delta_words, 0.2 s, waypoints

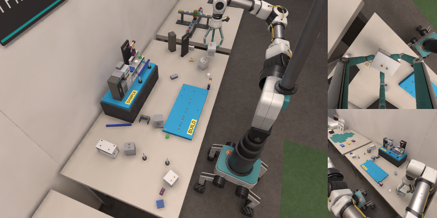R 303 901 1224, 0 100 1, -16 1 -99, 56, tips 0 -33 198, 31 17 199, -31 17 199. Base. Camera 1084, -2 80 60, 100 3 0

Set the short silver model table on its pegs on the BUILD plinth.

R left 26 near 57 ccw 23 close 15t500515497i477488494m524489494 B500500500
